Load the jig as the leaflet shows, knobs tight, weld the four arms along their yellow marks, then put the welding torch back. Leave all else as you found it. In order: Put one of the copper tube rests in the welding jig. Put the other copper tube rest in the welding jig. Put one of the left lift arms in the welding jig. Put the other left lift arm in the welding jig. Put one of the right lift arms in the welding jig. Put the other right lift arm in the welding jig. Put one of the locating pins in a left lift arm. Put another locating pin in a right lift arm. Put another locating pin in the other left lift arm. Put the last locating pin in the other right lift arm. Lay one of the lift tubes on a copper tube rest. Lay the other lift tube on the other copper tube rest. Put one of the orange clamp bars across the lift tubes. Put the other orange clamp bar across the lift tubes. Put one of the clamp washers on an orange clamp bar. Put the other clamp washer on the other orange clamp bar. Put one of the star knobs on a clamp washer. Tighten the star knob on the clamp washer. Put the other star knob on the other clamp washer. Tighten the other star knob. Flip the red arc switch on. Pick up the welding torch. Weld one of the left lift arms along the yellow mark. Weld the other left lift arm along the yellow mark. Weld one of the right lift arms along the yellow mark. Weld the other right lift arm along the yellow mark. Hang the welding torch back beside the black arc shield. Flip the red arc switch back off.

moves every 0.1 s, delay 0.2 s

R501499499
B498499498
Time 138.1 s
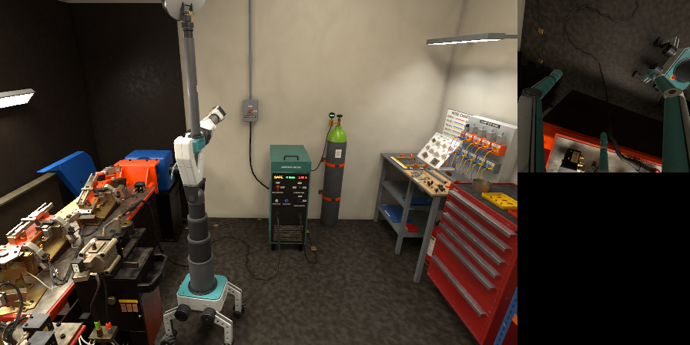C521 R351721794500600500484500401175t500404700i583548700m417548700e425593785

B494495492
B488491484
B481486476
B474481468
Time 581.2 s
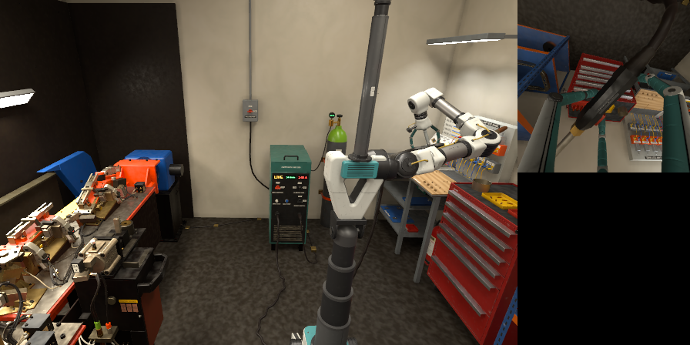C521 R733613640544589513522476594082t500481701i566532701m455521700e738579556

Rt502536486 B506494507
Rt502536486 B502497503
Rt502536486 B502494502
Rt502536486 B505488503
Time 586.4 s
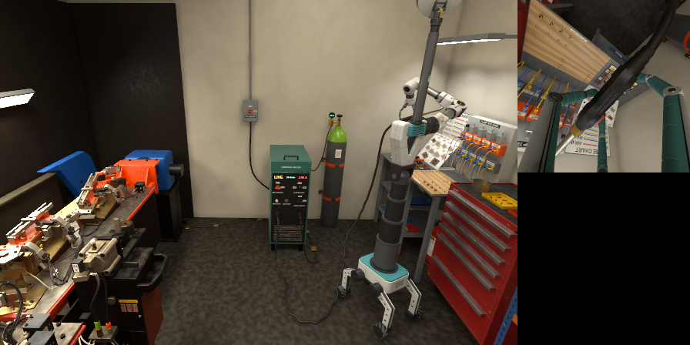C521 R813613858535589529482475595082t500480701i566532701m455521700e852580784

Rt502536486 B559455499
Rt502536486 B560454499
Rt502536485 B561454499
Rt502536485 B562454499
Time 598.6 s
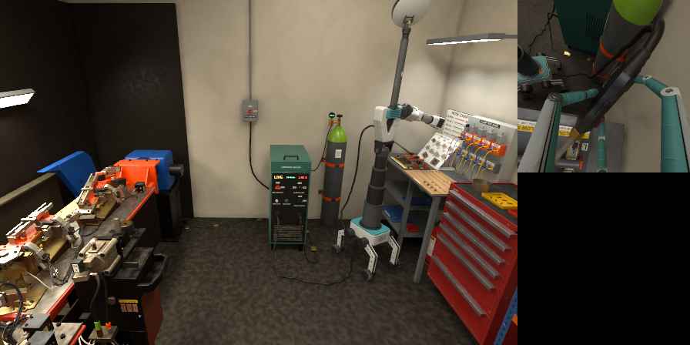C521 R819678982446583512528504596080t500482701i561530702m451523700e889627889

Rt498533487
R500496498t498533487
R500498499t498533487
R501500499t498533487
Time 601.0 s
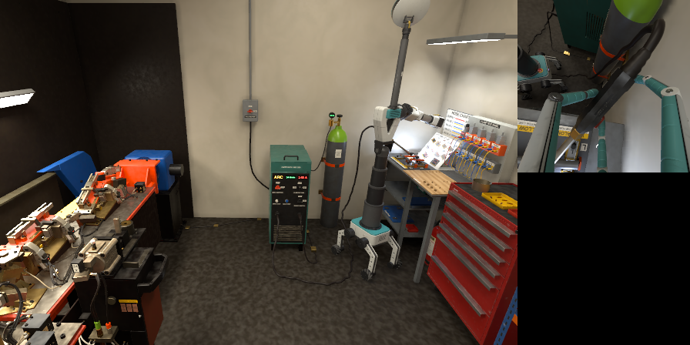C521 R819680983446583512528504596080t500482701i561530702m451523700e889626890

Rt498533487
R499495499t498534487
R500495499t498534487
R500494499t498534487e501493503
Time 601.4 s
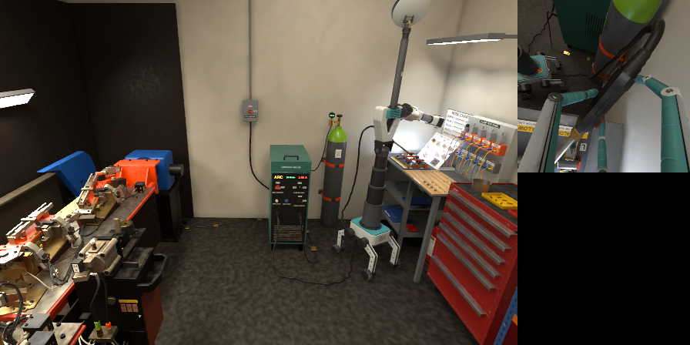C521 R819680983446583512527504596080t500482701i561530702m451523700e889626890

R500494500t498534487e502489504
Rt498534487e503487503
Rt498534487
R500494499t498533487e502490502
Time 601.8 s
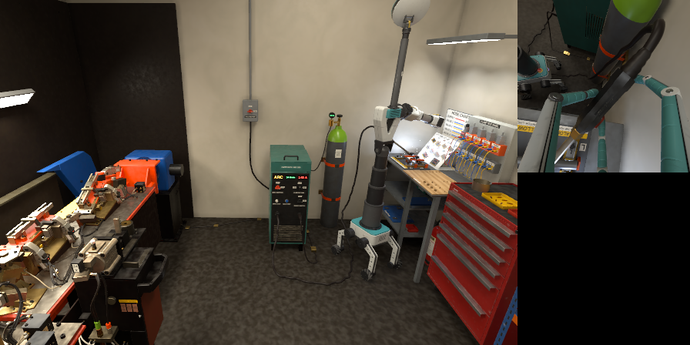C521 R819680984446583512527504596080t500482701i561530702m451523700e889624891

R500494499t498533487e501491503
R500494500t498533487e501488505
Rt498533487i491484500e501489504
R500495499t498534487
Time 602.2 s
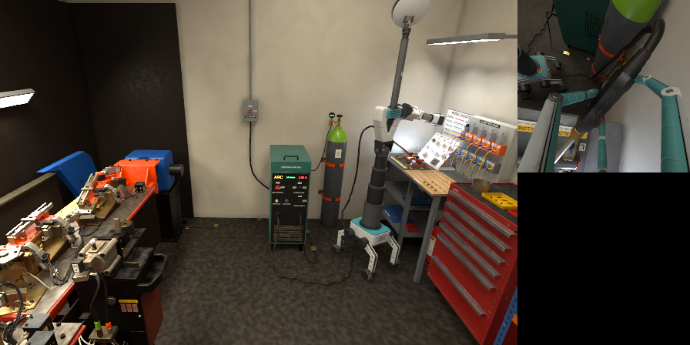C521 R819680984446583512528504596080t500482701i561530702m451523700e890622891

R500494499t498533487e501491503
Rt498533487e501491504
R500494499t498533487
R500495499t498533487
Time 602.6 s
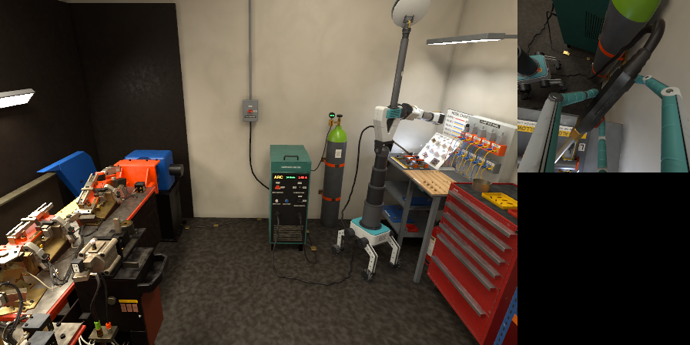C521 R819680985446583512528504596080t500482701i561530702m451523700e890618892

R500494500t498533487
Rt498533487e500493504
R500494499t498533487
R500494499t498534487
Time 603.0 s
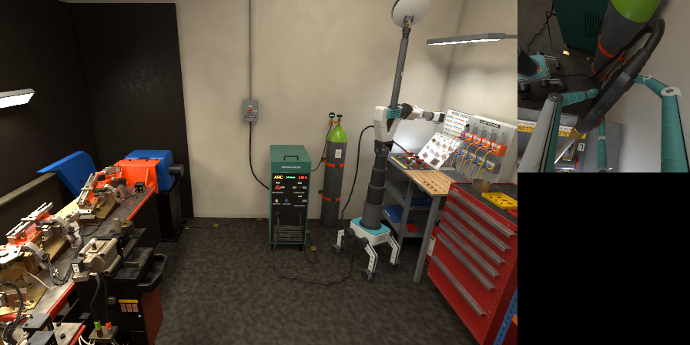C521 R819680985446583512528504596080t500482701i561530702m451523700e890617893

R500494499t498534487e500492504
R500494499t498533487e500494503
R500494499t498533487
R500494499t498533487
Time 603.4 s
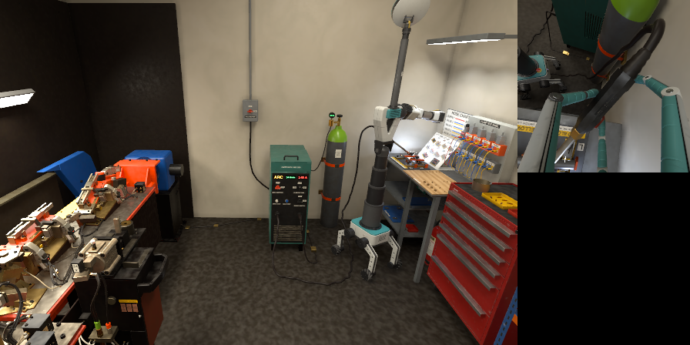C521 R819680986446583512528504596080t500482701i561530702m451523700e890614893

R500494499t498534487
R500495499t498534487
R500495499t498533487
R500495500t498533487
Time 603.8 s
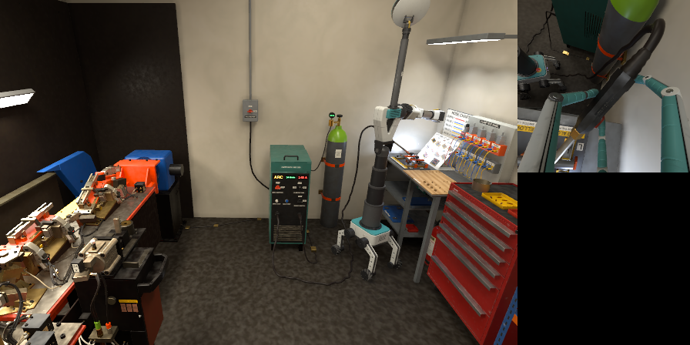C521 R819680986446583512527504596080t500482701i561530702m451523700e890614894

Rt498534487
R500494499t498534487
R500494499t498534487
R500494499t498533487
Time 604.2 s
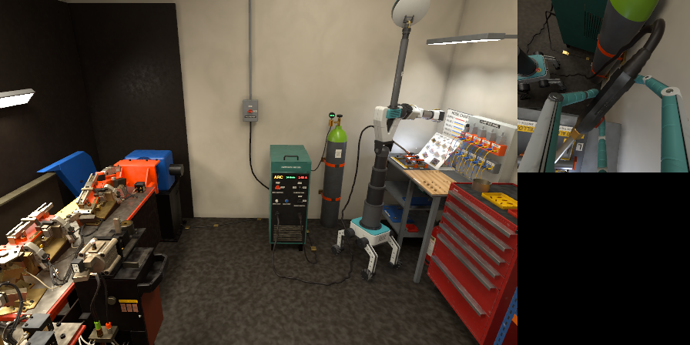C521 R819680987446583512527504596080t500482701i561530702m451523700e890614894

R500494499t498533487
R500494500t498534487
Rt498534487
Rt498534487
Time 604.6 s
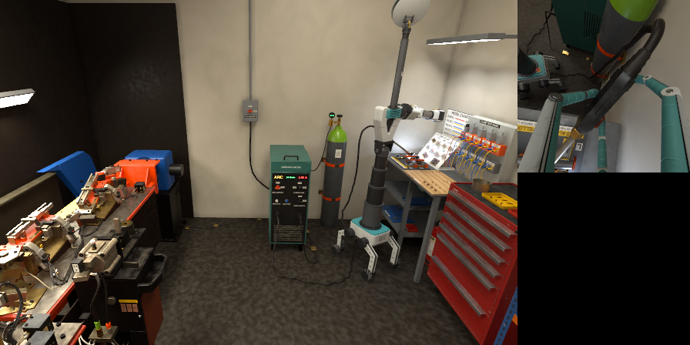C521 R819680987446583512528504596080t500482701i561530702m451523700e890614895

Rt498533487m526472494
R499494498t498533487
Rt498534487
Rt498534487
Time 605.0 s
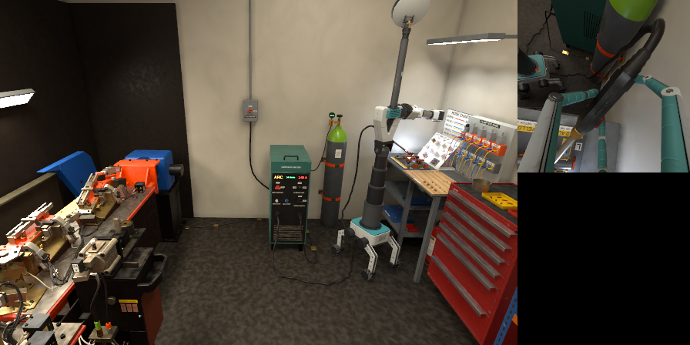C521 R819680988446583512528504596080t500482701i561530702m451523700e890613895

Rt498534487
Rt498534487
R497492496t498534487i492484500
R491488494t498534487
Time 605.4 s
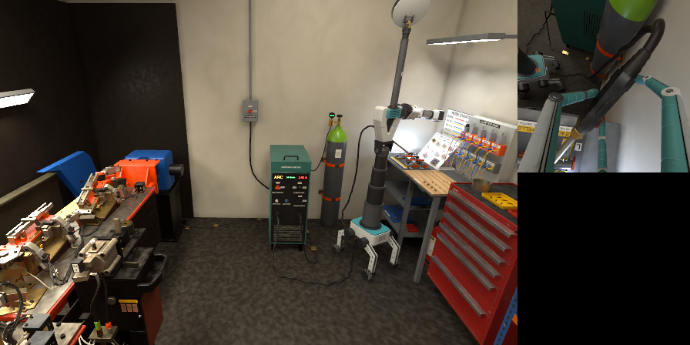C521 R819680988446583512528504596080t500482701i561530702m451523700e890613895

R488484493t498533487
R489481494t498533487
R491477495t498533487
R492471495t498534487
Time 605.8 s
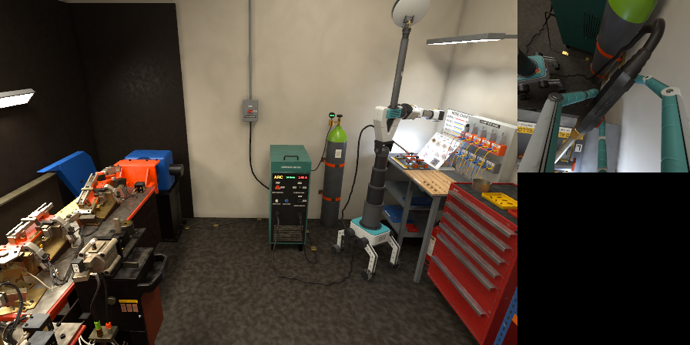C521 R817678987446583512528504596080t500482701i561531702m451523700e890613895

R485471490500498500500t498534487
R475476480499495499500t498533487e498500505
R466484471498492499500t498533487
R461490466498490499500t498533487
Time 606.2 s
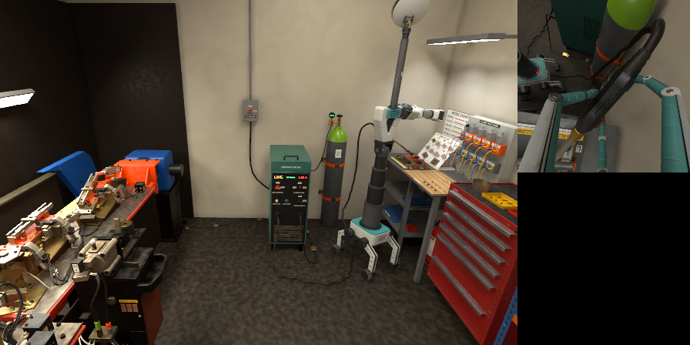C521 R813672986446583511527504596080t500482701i561531702m452524700e890612896

R460494464497490499500t498533487
R459496464498489499500t498533487
R461497466498490499500t498533487
R464499468498490500500t498533487
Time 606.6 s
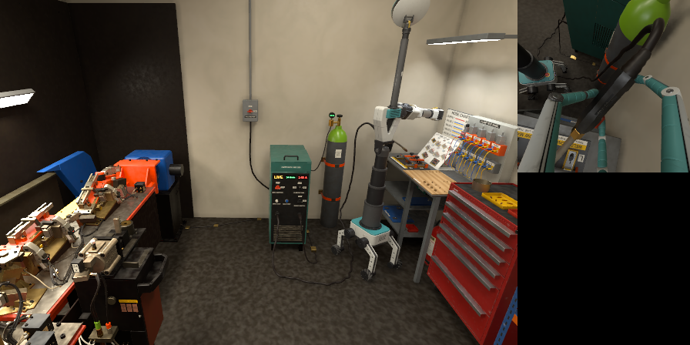C521 R801670975446584503516507598080t500482701i561531702m452524700e889610899

R474505475498492500500t498533487
R488512485t498533487
R500516494t498533487
R506515500t498533487e500495501
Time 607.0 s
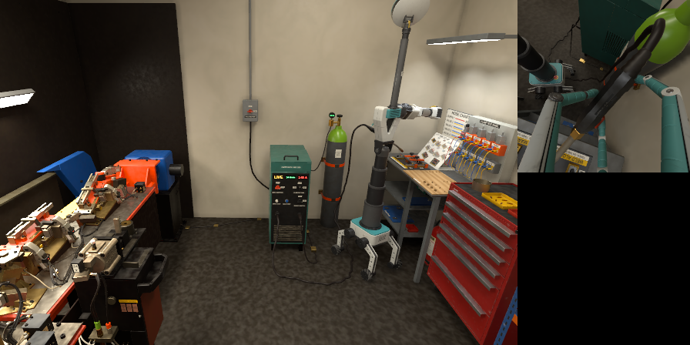C521 R790672966446584496506509599080t500482701i561531702m452524700e888608902

R506510501t498533487
R504505501t498533487
R502501499t498533487
Rt498533487
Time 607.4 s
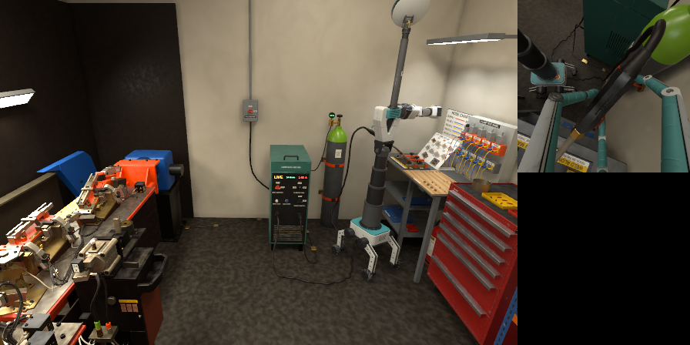C521 R791678966446584494505510599080t500482701i561531702m452524700e888607902

Rt498533487
Rt498533487
Rt498533487
Rt498533487
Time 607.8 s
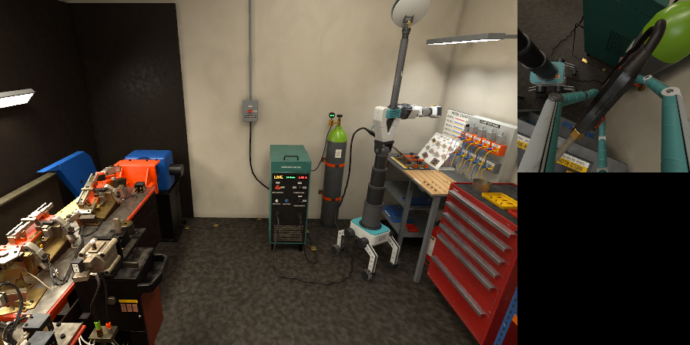C521 R792679966446584495505509599080t500482701i561531702m452524700e888606902

Rt498533487
Rt498533487
Rt498533487
Rt498533487
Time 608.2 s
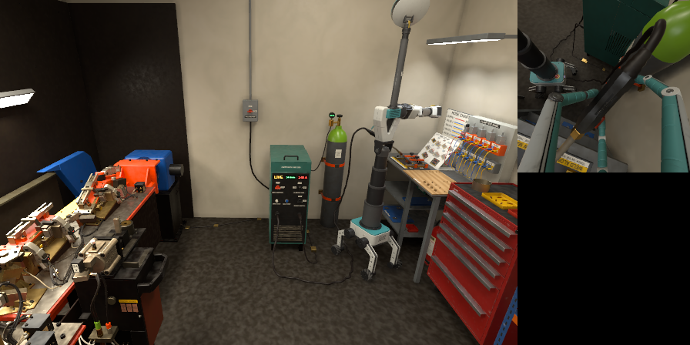C521 R792679966446584495505509599080t500482701i561531702m452524700e888606902

Rt498533487
Rt498533487
Rt498533487
Rt498533487
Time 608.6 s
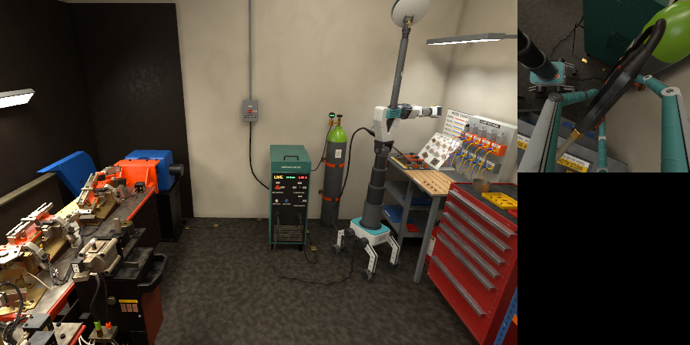C521 R792679966446584495505509599080t500482701i561531702m452524700e888606902

Rt498533487
Rt498533487
Rt498533487
Rt498533487
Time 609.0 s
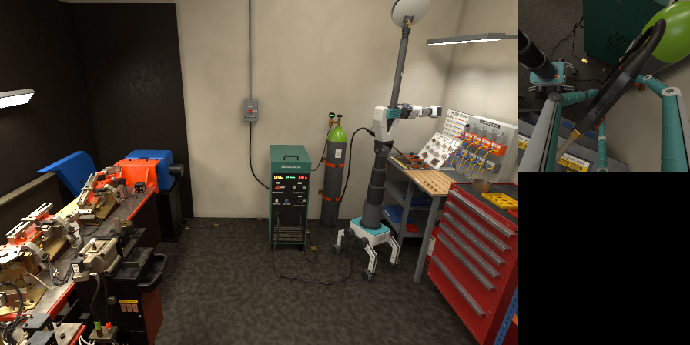C521 R792679966446584495505509599080t500482701i561531702m452524700e888606902

R501495498t498533487
R502497498t498533487
R504499498t498533487
R503500498t498533487
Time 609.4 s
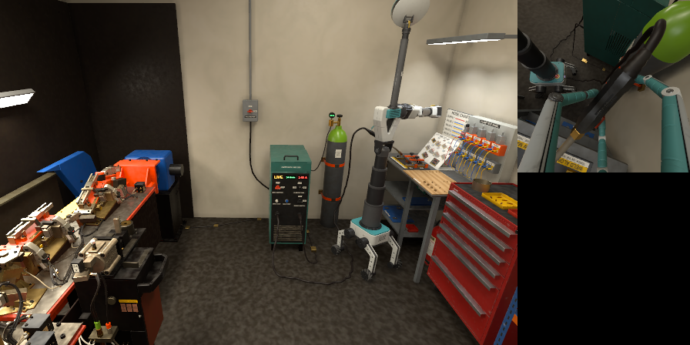C521 R792679966446584495505509599080t500482701i561531702m452524700e888606902

R502500498t498533487
R501499498t498533487
R500499498t498533487
R500498498500500499500t498533487
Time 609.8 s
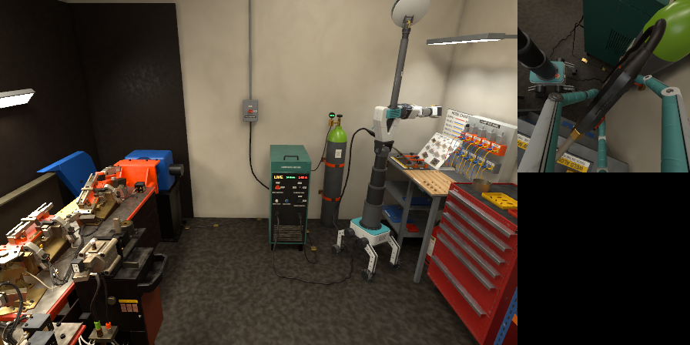C521 R793681966446584495505509599080t500482701i561531702m452524700e888607902

Rt498533487
Rt498533487
Rt498533487
Rt498533487
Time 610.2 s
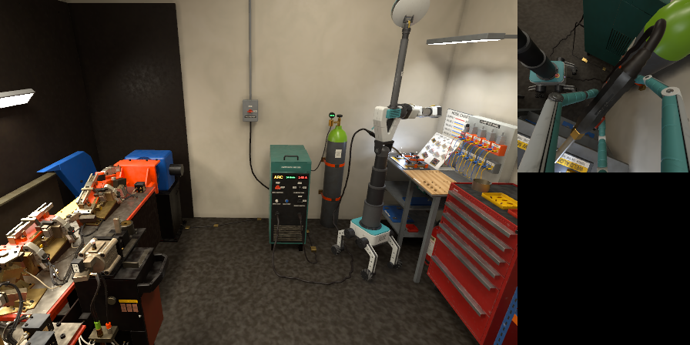C521 R793682966446584494505510599080t500482701i561531702m452524700e888606902

Rt498533487
Rt498533487
R500493498t498533487
R500492498t498533487
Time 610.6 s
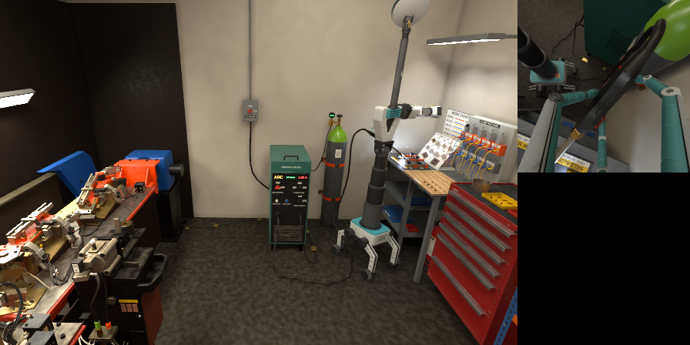C521 R793682966446584494505510599080t500482701i561531702m452524700e888606902

R500491499t498533487
Rt498533487
R500493500t498533487
Rt498533487
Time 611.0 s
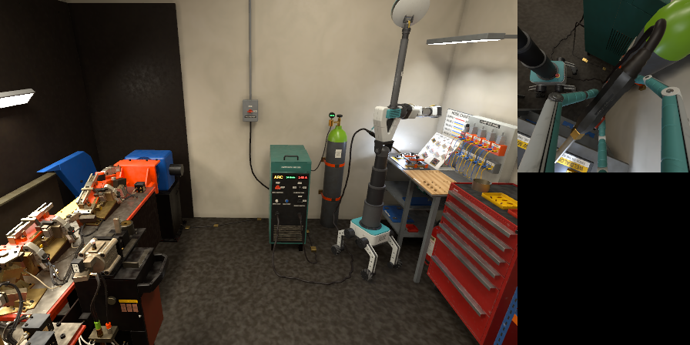C521 R793681966446584494505510599080t500482701i561531702m452524700e888606902

R500495500t498533487
Rt498533487
R500495500t498533487
Rt498533487
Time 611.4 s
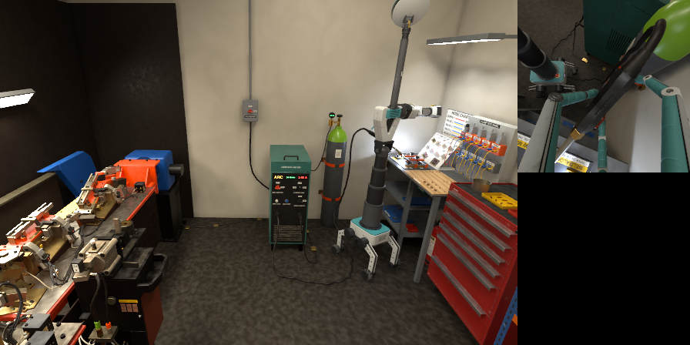C521 R793681967446584494505510599080t500482701i561531702m452524700e888606903

R500495500t498533487
Rt498533487
R500495500t498533487
Rt498533487
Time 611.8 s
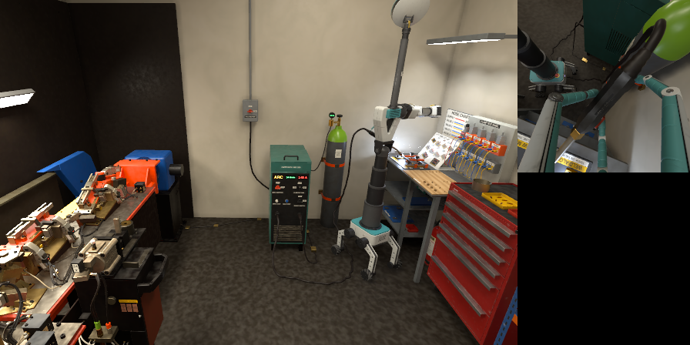C521 R793681968446584494505510599080t500482701i561531702m452524700e888606903

R500494500t498533487
Rt498533487
R500494500t498533487
Rt498533487
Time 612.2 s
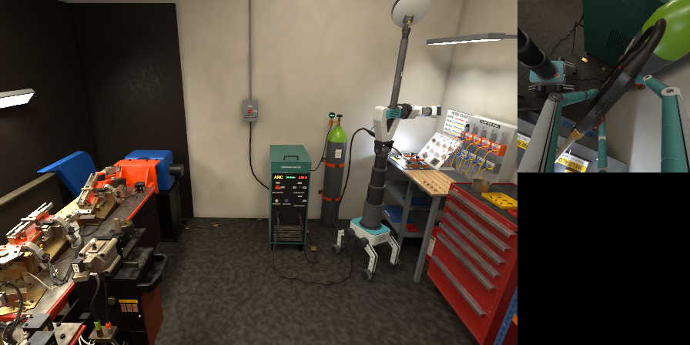C521 R793681968446584494505510599080t500482701i561531702m452524700e887606903

R500495500t498533487
Rt498533487
R500495499t498533487
R500494499t498533487
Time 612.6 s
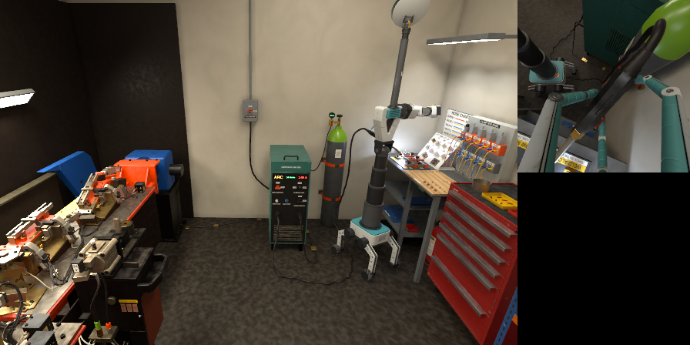C521 R793681969446584494505510599080t500482701i561531702m452524700e887606904

R500494500t498533487
Rt498533487
R500495500t498533487
Rt498533487
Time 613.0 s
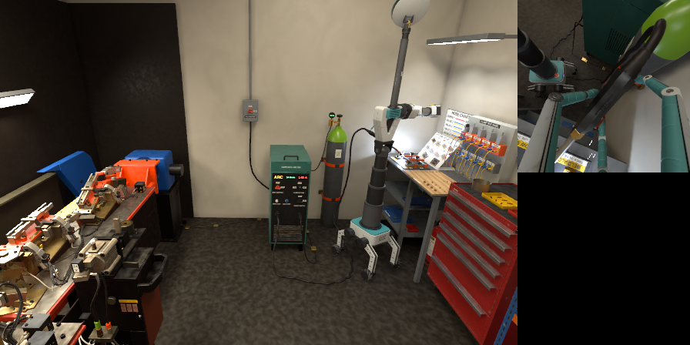C521 R793681969446584494505510599080t500482701i561531702m452524700e887606904

R500495499t498533487
R500494499t498533487
R500494500t498533487
Rt498533487
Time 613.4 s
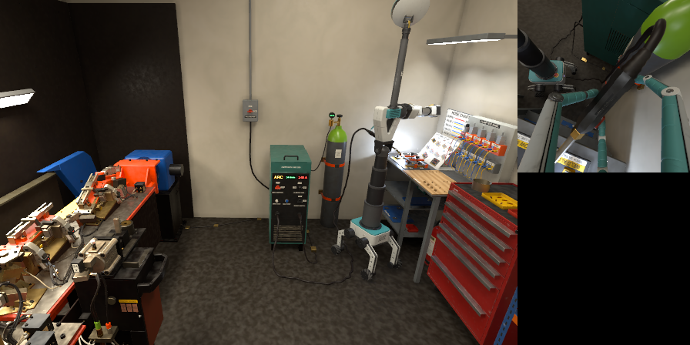C521 R793681970446584494505510599080t500482701i561531702m452524700e887605905

R500495500t498533487
Rt498533487
R501495500t498533487
Rt498533487
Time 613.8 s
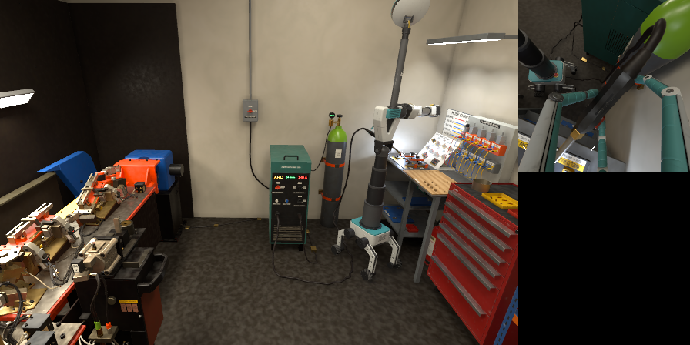C521 R793681970446584494505510599080t500482701i561531702m452524700e887605905

R500494500t498533487
R500494500t498533487
Rt498533487
Rt498533487
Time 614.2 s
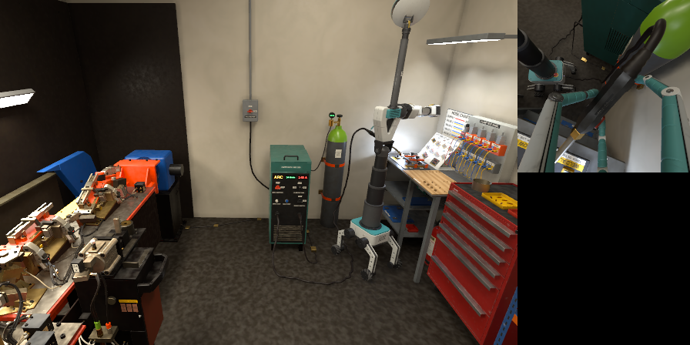C521 R793681971446584494504510599080t500482701i561531702m452524700e886605905

R500495499t498533487
R500495500t498533487
Rt498533487
R500494500t498533487
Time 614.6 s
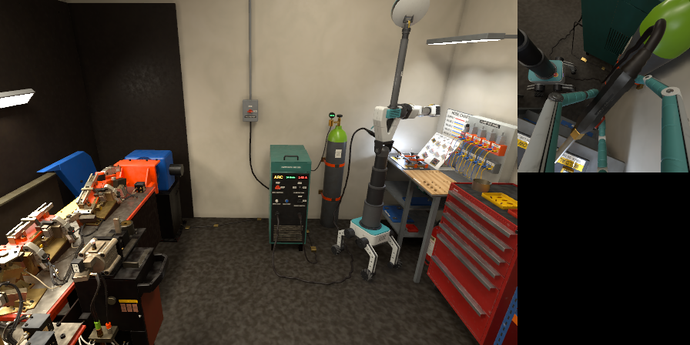C521 R793681971446584494505510599080t500482701i561531702m452524700e886605906

Rt498533487
R500494499t498533487
R500495500t498533487
R500495500t498533487
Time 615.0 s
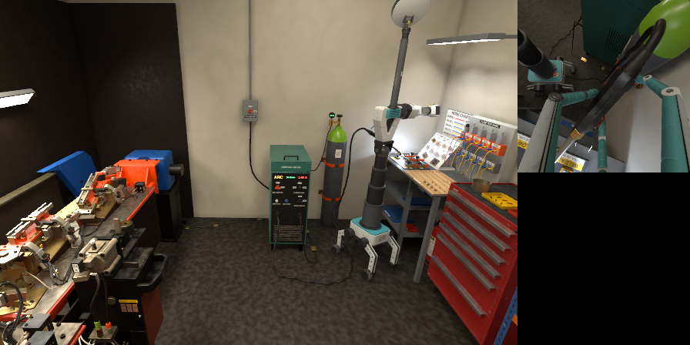C521 R793681972446584494505510599080t500482701i561531702m452524700e886605906

Rt498533487
Rt498533487
Rt498533487
Rt498533487
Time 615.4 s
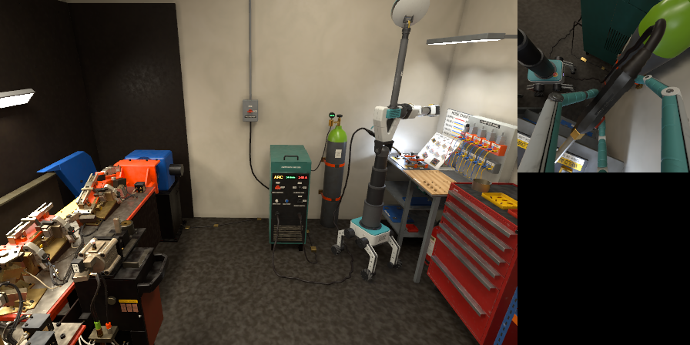C521 R793681972446584494505510599080t500482701i561531702m452524700e886605907

Rt498533487
Rt498533487
R499493497t498533487
R494489494t498533487
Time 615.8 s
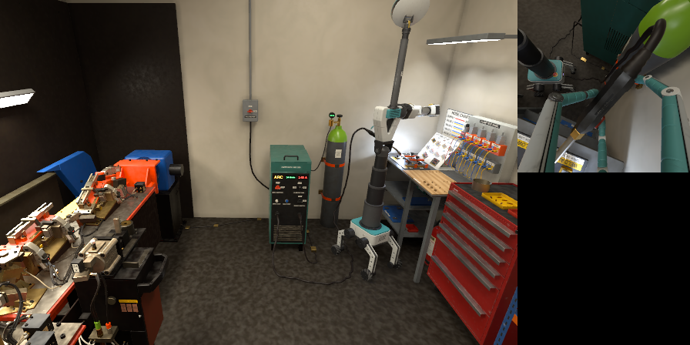C521 R793681972446584494505510599080t500482701i561531702m452524700e886605907

R490485492t498533487
R489479492t498533487
R492474494t498533487
R495467496t498533487
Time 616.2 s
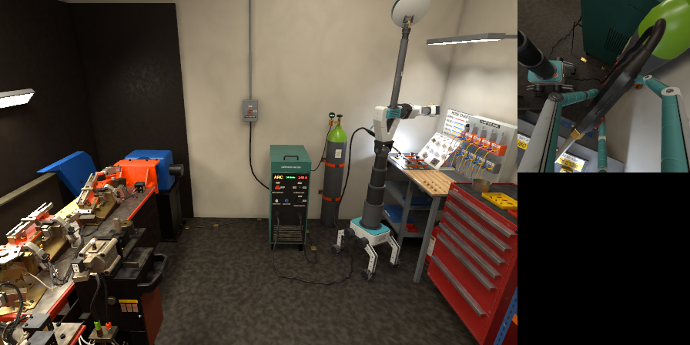C521 R791679971446584494505510599080t500482701i561531702m452524700e886604907

R496462496t498533487
R496458492t498533487
R496459484t498533487
R497467469500502500500t498533487e509511479
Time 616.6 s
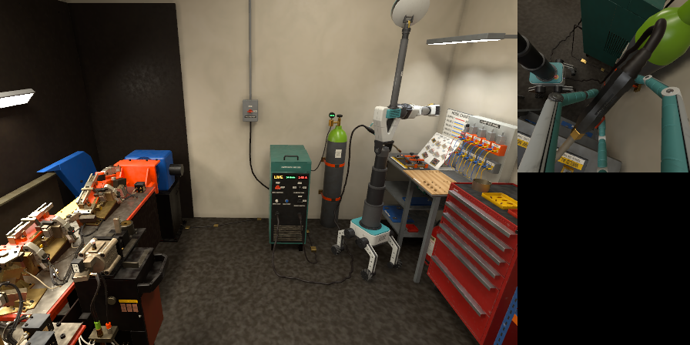C521 R789672971447584494505510599080t500482701i561531702m452524700e886604906

R499478454499503500500t498533487e513517468
R500487445499504500500t498533486e514521461
R500492442t498533486e514520458
R500493440499503500500t498533487e513521454
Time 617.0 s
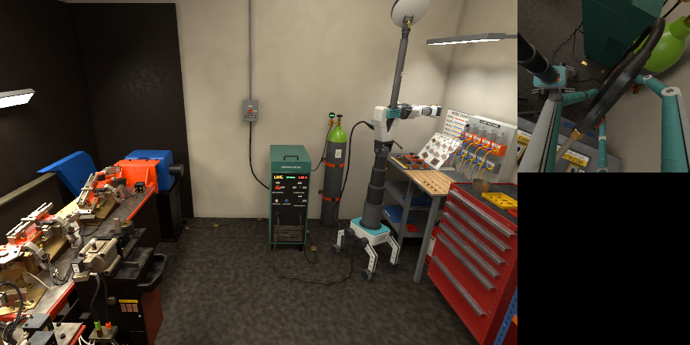C521 R788662961446584495507510599080t500483701i561531701m452524700e889608899

R500494439498503500500t498533487e512522451
R501494439498504500500t498533487
R501494440498503500500t498533487
R501495439498503500500t498533487
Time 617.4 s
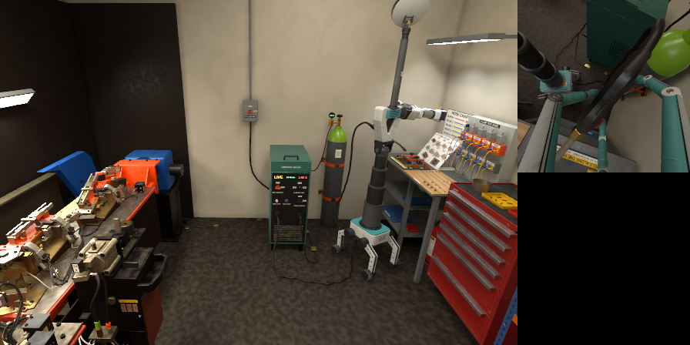C521 R788661943446584496510511599080t500483700i561531701m452524700e893614884

R500495440498503500500t498533487e504518444
R501499446499503500500t498533487
R502504456499503500500t498533487
R503514472t498533487
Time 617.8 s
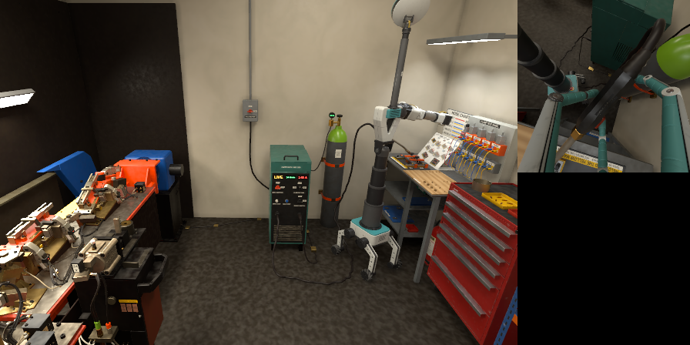C521 R789661924445583497514513598080t500483700i561531701m452524700e894620868

R504523485t498533487e497508468
R506528496t498533487e497507477
R506527500t498533487e497506484
R506522501t498533487
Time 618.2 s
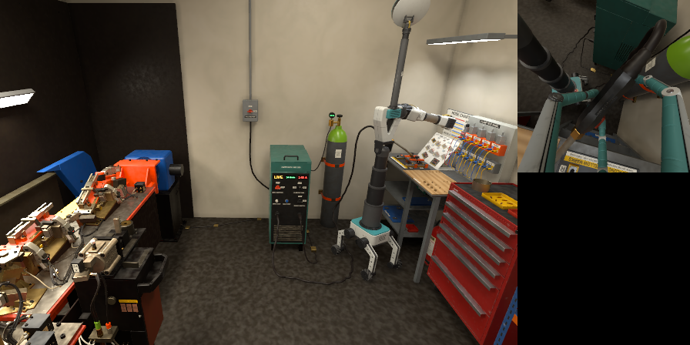C521 R789667915444583498516513598080t500483700i561531701m452524700e893622857

R505516501t498533487
R504510501t498533487
R503506501t498533487
Rt498533487
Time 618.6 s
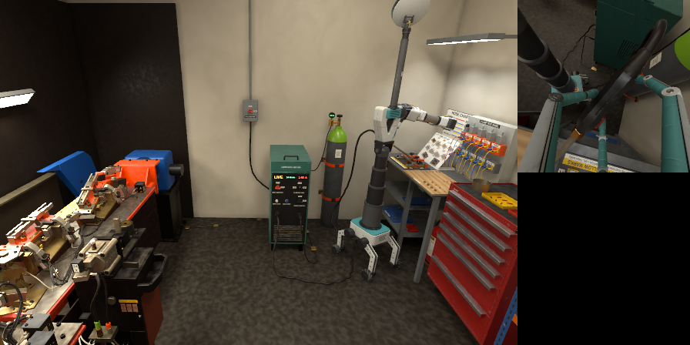C521 R792675916444583497516514598080t500483700i561531701m452524700e893623854

Rt498533487
Rt498533487
Rt498533487
Rt498533487
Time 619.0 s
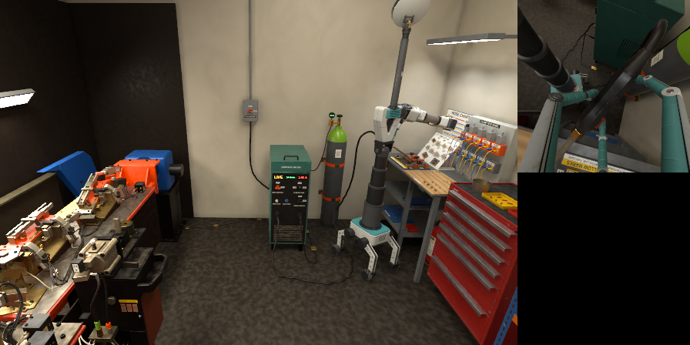C521 R792677916444583497516514598080t500483700i561531701m452524700e893623854

Rt498533487
Rt498533487
Rt498533487
R499496500t498533487
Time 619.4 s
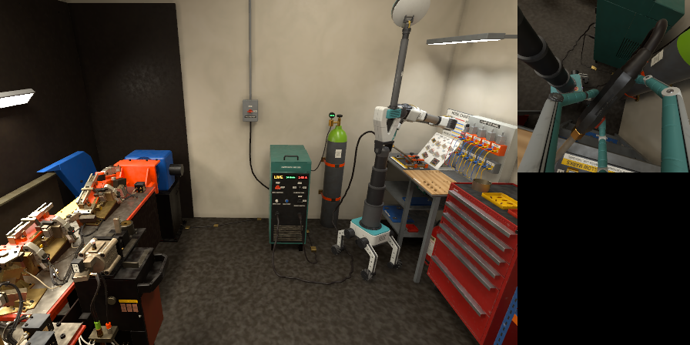C521 R792677916445583497516514598080t500483700i561531701m452524700e893623854

Rt498533487
Rt498533487
Rt498533487
Rt498533487
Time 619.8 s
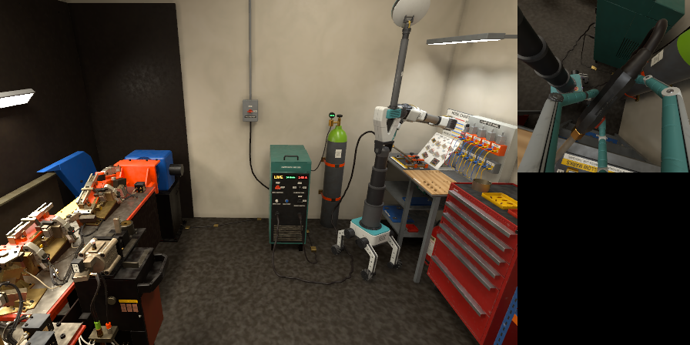C521 R792677916445583497516514598080t500483700i561531701m452524700e893623854

Rt498533487
Rt498533487
Rt498533487
R500498499t498533487
